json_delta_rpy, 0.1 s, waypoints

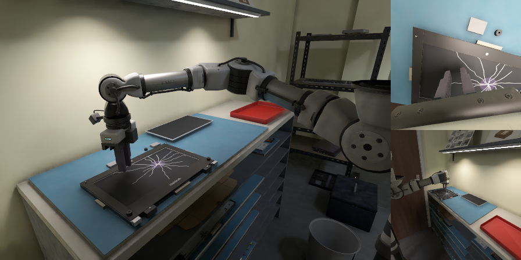R 808 158 60, 0 0 -100, 37 -93 0, 21. Base. Camera 337 512 376, 50 -79 -36, -85 -53 -2

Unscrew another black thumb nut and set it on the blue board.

{"arm": {"position": {"x": -78.2, "y": 62.8, "z": -0.1}, "rotation": {"roll": 0.4, "pitch": 0.2, "yaw": -52.1}}, "base": {"forward": 0.4, "left": 0.1, "turn_left": 0.0}}
